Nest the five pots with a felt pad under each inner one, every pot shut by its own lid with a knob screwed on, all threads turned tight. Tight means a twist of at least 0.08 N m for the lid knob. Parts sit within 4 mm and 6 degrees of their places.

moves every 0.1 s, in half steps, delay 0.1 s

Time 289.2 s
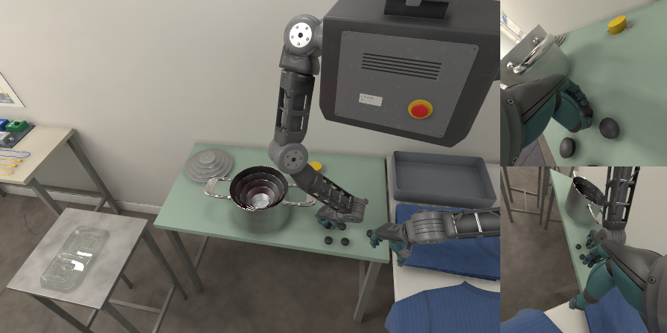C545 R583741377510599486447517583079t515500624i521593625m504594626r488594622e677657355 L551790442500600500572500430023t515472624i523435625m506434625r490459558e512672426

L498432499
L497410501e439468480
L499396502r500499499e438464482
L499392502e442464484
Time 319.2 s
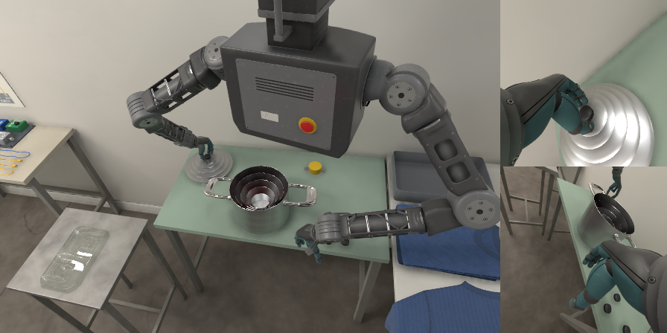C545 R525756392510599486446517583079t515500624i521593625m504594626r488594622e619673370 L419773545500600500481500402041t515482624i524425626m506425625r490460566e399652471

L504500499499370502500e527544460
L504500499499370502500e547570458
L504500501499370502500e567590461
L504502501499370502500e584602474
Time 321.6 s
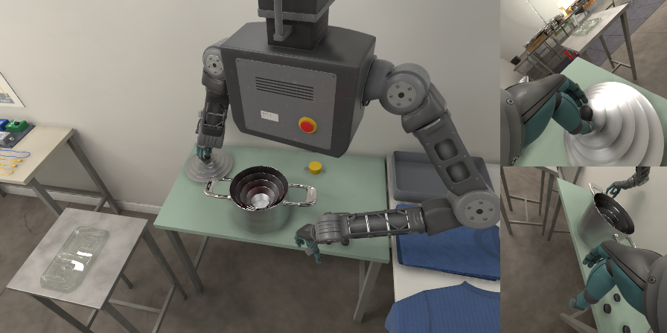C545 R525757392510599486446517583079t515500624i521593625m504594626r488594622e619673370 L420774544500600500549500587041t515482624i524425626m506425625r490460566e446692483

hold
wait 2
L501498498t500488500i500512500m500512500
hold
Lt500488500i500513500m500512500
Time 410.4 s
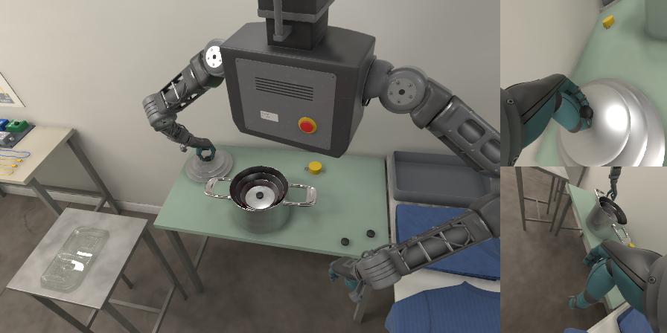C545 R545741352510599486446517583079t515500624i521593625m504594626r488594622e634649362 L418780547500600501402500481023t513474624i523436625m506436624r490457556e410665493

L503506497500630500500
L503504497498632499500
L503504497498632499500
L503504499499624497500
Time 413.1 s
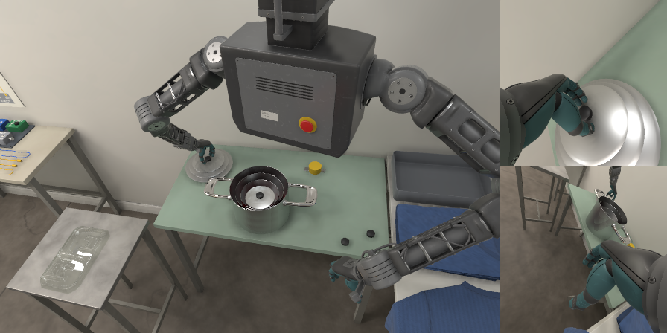C545 R546741352510599486446517583079t515500624i521593625m504594626r488594622e634649362 L419780546500600500471500404047t515484624i524422625m506422626r490459566e403658471

L502498501499370502500t500497500m500503500r500501500e527538462
L503500499499370502500t501490499i499505500m500505499r500500499
L504500501499370502500t500501500i499500500m501500500r500500501e571584462
L504500501499370502500i500501500m501500500
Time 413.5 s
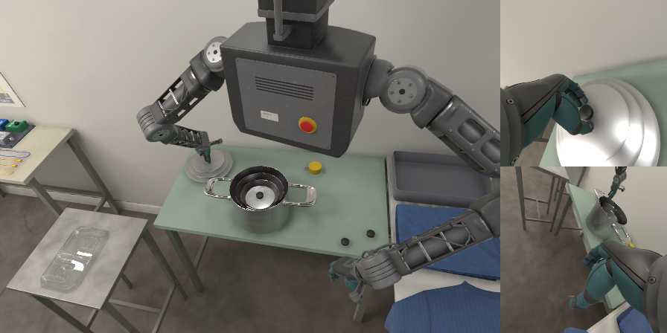C545 R546741352510599486446517583079t515500624i521593625m504594626r488594622e634649362 L418780546501600500556500417037t515478624i523426625m506426625r490460565e411669463

L503498503499370502500i501499500m500499500e598592502
L502500501499370502500t500502501
L501500503499370504500
L501500503499370502500e602562568
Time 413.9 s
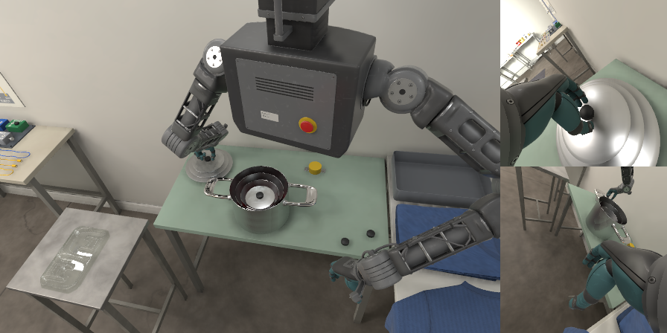C545 R546741352510599486446517583079t515500624i521593625m504594626r488594622e634649362 L418780546501600501600499492041t515481624i524425625m506425625r490460566e431686467

L501500503499370502500
L499498502497370501500
L502500501497378501500
L504500501497420501500
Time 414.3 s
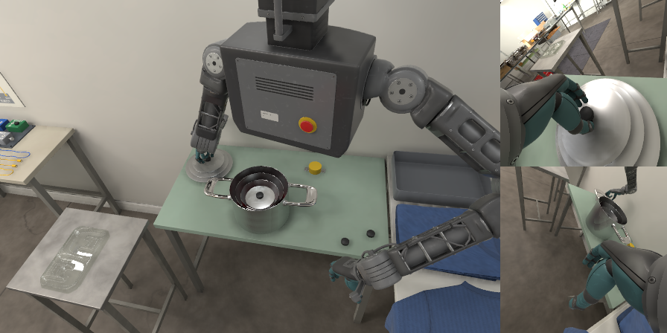C545 R546741352510599486446517583079t515500624i521593625m504594626r488594622e634649362 L418780545500600500568499573041t515481625i524425625m506425625r490460566e447692484

hold
hold
L500500500500500500500
hold
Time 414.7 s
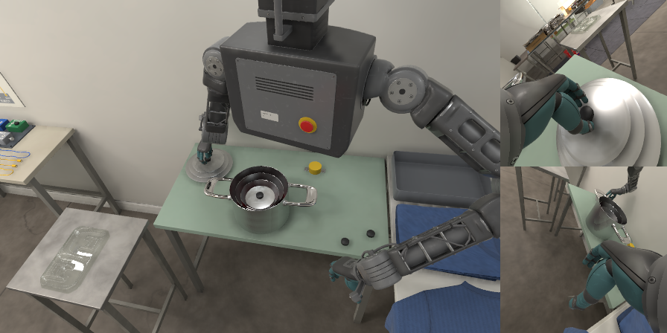C545 R546741352510599486446517583079t515500624i521593625m504594626r488594622e634649362 L419780545500600500548500587041t515481625i524425625m506425625r490460566e449692488

hold
hold
hold
L499498502t500493500i500506500m500505500
Lt500487500i500512500m500511500
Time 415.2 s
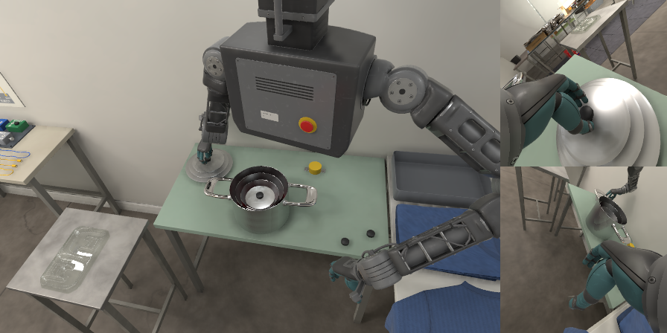C545 R546741352510599486446517583079t515500624i521593625m504594626r488594622e634649362 L419780545500600500548500588039t515480625i524426625m506426625r490460566e449692488

L501498503t500487500i500512500m500511500
Lt500492499m500508500
Lt500493497i499501499m500501498r500500499
Lt501482493i498505497m500506496r500500497
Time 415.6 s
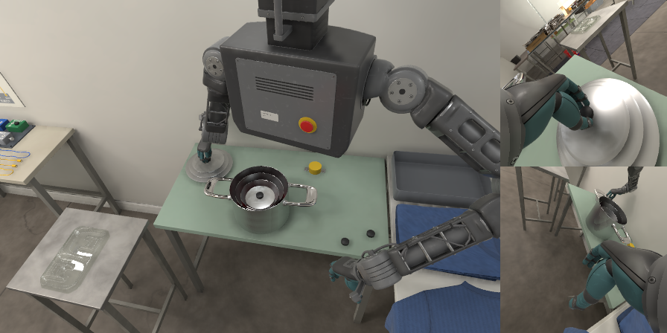C545 R546741352510599486446517583079t515500624i521593625m504594626r488594622e634649362 L419779546500600500548500588026t515474625i525434626m506433626r490460566e449692488

L500500500t503472489i498510496m499511494
Li498512496r500500497
Li498514496m499514495r500500497
Lt502475491
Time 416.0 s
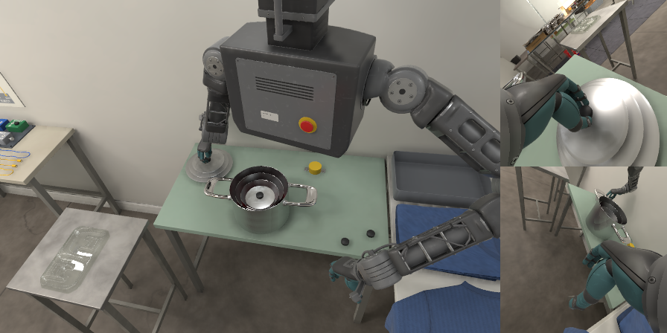C545 R546741352510599486446517583079t515500624i521593625m504594626r488594622e634649362 L419779546500600500548500588023t515471624i524433625m506432625r490459562e449692488

L500500500r500500497
L500502500i498513496r500500497
L500502500500508500500
L499502502500550500500r500499497e476498463
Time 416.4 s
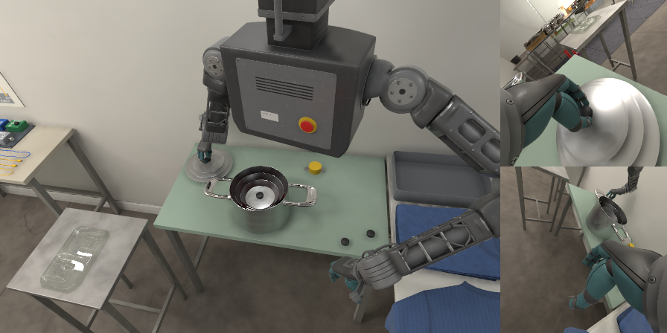C545 R546741352510599486446517583079t515500624i521593625m504594626r488594622e634649362 L419780546500600500550500587023t515471624i524434625m506432625r490459559e449692488

L500504500500596500500
L501504496500624500500
L503504497501630498500r500499499e417468411
L503504497501630498500
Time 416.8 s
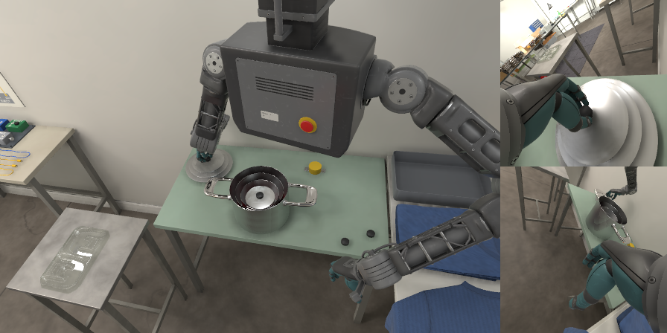C545 R546741352510599486446517583079t515500624i521593625m504594626r488594622e634649362 L419780546499600500595501530023t515471624i524434625m506432625r490458557e438689472

L503504497501630498500
L501504496501630498500e394424458
L501504496501630498500
L501504496501630498500e401408506
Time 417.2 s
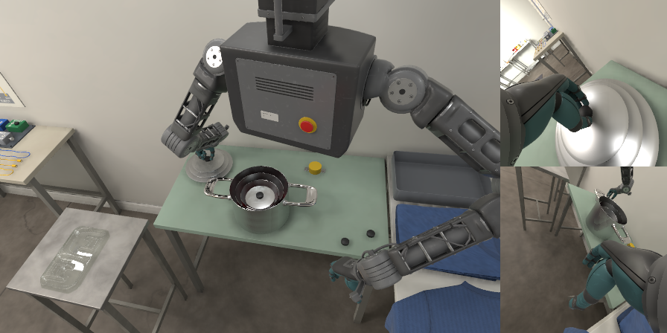C545 R546741352510599486446517583079t515500624i521593625m504594626r488594622e634649362 L419780546499600500583501444023t515471624i524434625m505433624r490458556e417675463

L501504496501630498500
L501504496499632497500
L501504498499632497500
L501504498499630497500
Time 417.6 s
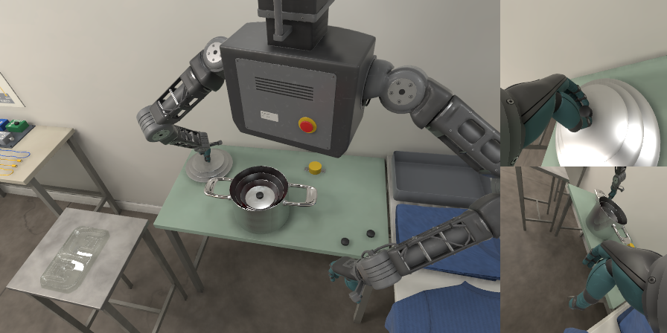C545 R545741352510599486446517583079t515500624i521593625m504594626r488594622e634649362 L418780546499600500508500400023t515472624i524434625m505433624r490458556e404660469

L501504498501630496500
L502504501501630496500
L502504501501630498500e519524565
L502504501501630498500
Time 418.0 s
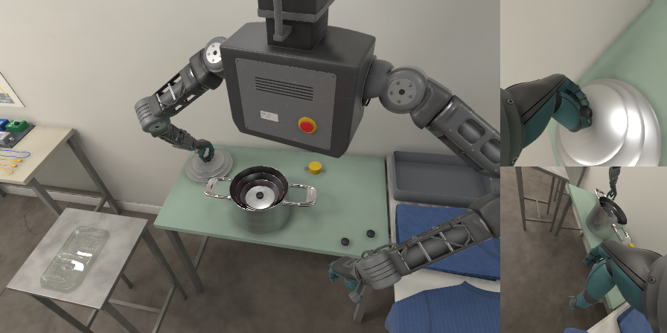C545 R545741352510599486446517583079t515500624i521593625m504594626r488594622e634649362 L418780546499600501427500432023t515472624i524434625m505433624r490458556e404660478

L502504501499632497500
L499504502499632497500
L499504502500630500500
L501504503500630500500
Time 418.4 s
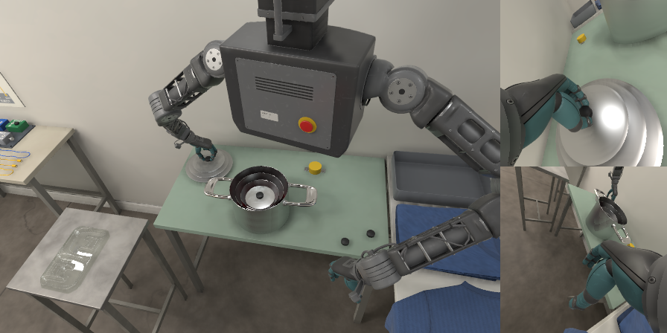C545 R545741352510599486446517583079t515500624i521593625m504594626r488594622e634649362 L418780546500600501401500514023t515472624i524434625m505433624r490458556e412665497

L501504503500630500500
L501504503498630499500t501474491r500499499
L502504501498622499500t500480494i499509498m500509497
L502502501498582499500t500493498i500503499m500503499r499500500
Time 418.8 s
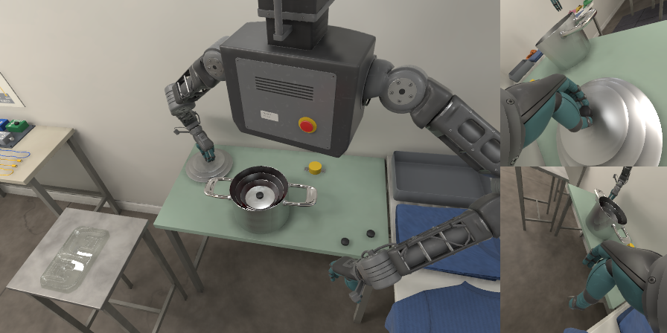C545 R546741352510599486446517583079t515500624i521593625m504594626r488594622e634649362 L418780547500600500448500585023t515472624i524434625m505433624r490457556e421667511

Lt500501500i500499500m500499500r500501501
L503500499500506500500t500503500i500497500m500497500
L503498499500492500500t500504500i500495500m500495500
L502498501500450500500t500508500i500492500m500492500r500501504
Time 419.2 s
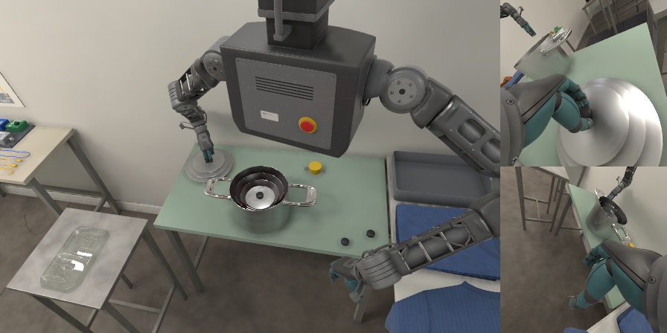C545 R546741352510599486446517583079t515500624i521593625m504594626r488594622e634649362 L418779546500600500460500592030t515476624i524431625m505430624r490458556e421667512

L502500501499404502500t500508500i500495500m501496500r500501505
L498502499499376502500t500504501i500497501m501498501r500501505
L499502497499370502500r500501506e450492427
L500500500499368502500t500499500
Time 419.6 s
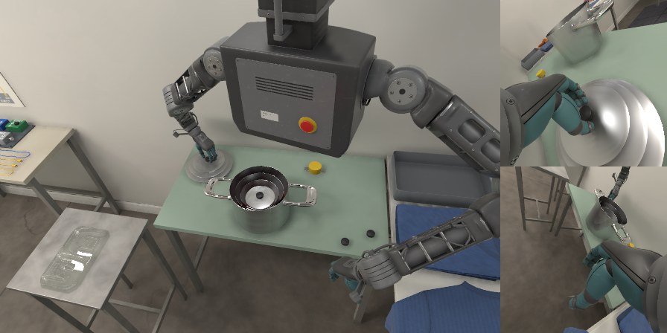C545 R546741352510599486446517583079t515500624i521593625m504594626r488594622e634649362 L418780546499600500409500541041t515482625i524426626m506425625r490459562e415666503

L502498501500368500500
L499498502502368501500
L500498500502370501500r500500501
L502498501500370500500
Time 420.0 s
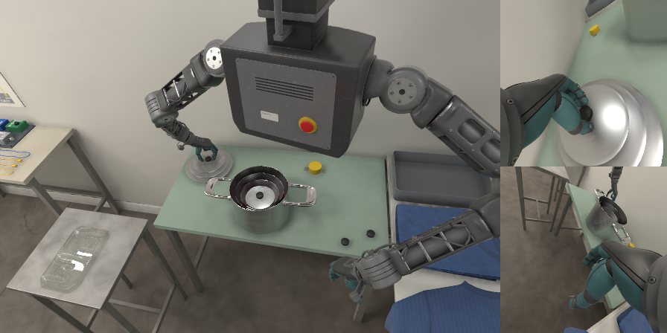C545 R546741352510599486446517583079t515500624i521593625m504594626r488594622e634649362 L418780546500600499411499454041t515481624i524426626m506425625r490460566e405661485

L501498503500368500500
L501498503501368503500
L502500501501368503500
L502500501501370503500e510516461
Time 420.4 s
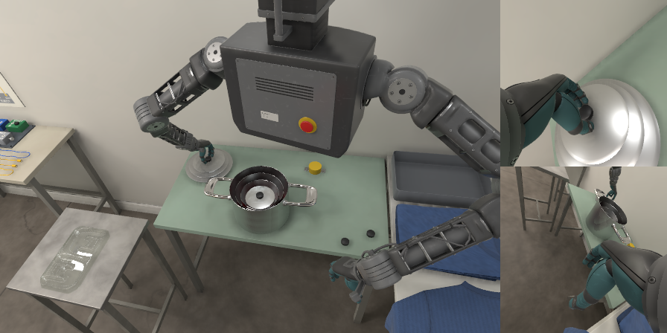C545 R546741352510599486446517583079t515500624i521593625m504594626r488594622e634649362 L419780546500600500481500402041t515481624i524426626m506425625r490460566e402658471

L501500503499370502500
L501498504499370502500
L503500503499368502500e573584462
L504500501499368502500
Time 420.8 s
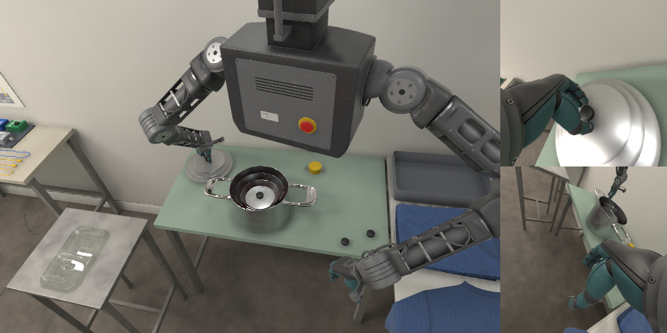C545 R546741352510599486446517583079t515500624i521593625m504594626r488594622e634649362 L418780546500600500565499424041t515481624i524426626m506425625r490460566e411669464

L503498503499370502500e601592501
L501498503499370502500
L499498504499370504500e604576548
L501500503499370502500
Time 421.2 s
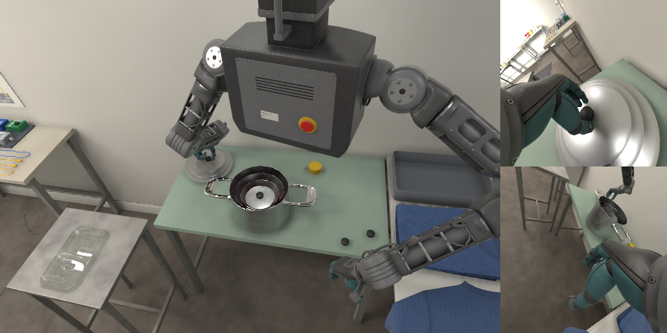C545 R546741352510599486446517583079t515500624i521593625m504594626r488594622e634649362 L418780546501600500600499503041t515481624i524426626m506425625r490460566e431686467

L499500504499370502500
L499500502499368502500e581528595
L501498503497376501500
L504498501497420501500
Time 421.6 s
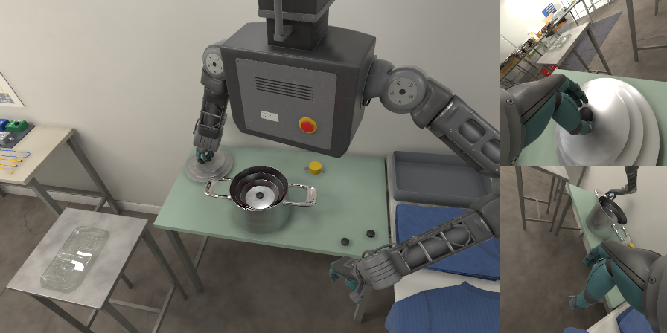C545 R546741352510599486446517583079t515500624i521593625m504594626r488594622e634649362 L418780546500600501561499579041t515481624i524426626m506425625r490460566e446692484

L503500499498466499500
hold
hold
L501498504
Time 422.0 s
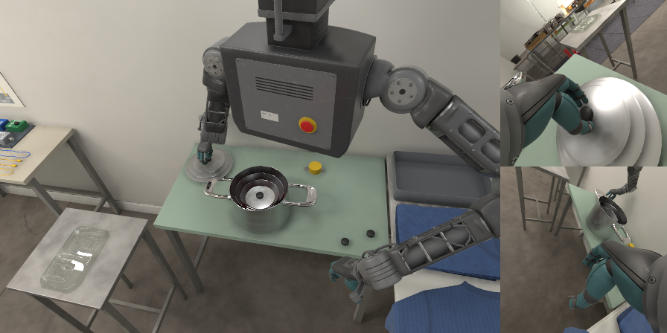C545 R546741352510599486446517583079t515500624i521593625m504594626r488594622e634649362 L419780545501600500548500588041t515481624i524426626m506425625r490460566e448692488

hold
hold
L499498502
hold
hold
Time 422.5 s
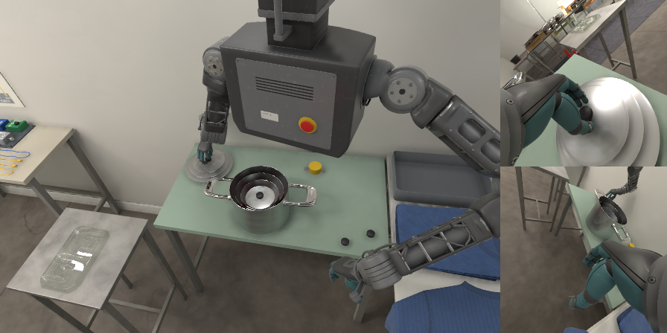C545 R546741352510599486446517583079t515500624i521593625m504594626r488594622e634649362 L419780546500600500548500588041t515481624i524426626m506425625r490460566e448692488

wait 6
L501502498
hold
hold
hold
L502500501
L504498499t500494500i500507500m500506500
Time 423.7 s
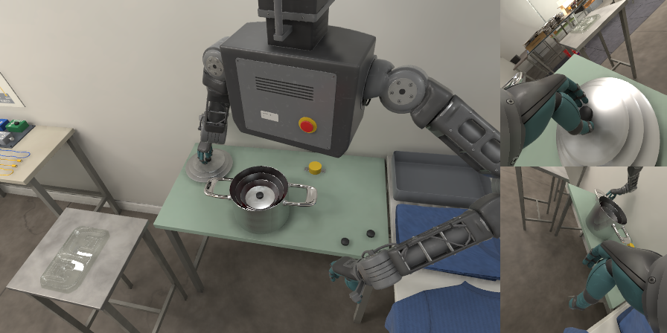C545 R546741352510599486446517583079t515500624i521593625m504594626r488594622e634649362 L419780545500600500548500588041t515481624i524426626m506425625r490460566e448692488

Lt500488500i500513500m500512500
Li500513500m500512500
Lt500489500i500507500m500506500
L500500500t501495498i499504498m500502498
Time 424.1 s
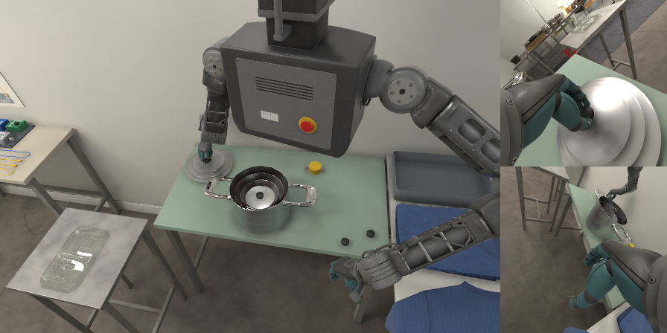C545 R546741352510599486446517583079t515500624i521593625m504594626r488594622e634649362 L420780545500600500548500588025t515475625i525435627m506434627r490460566e448692487

Lt502484495i498508497m500507496r500500497
Lt503474490i497514495m499512494
Lt503472490i497514495m499513495r500500497
Lt503472490i497516495m499514495r500500497
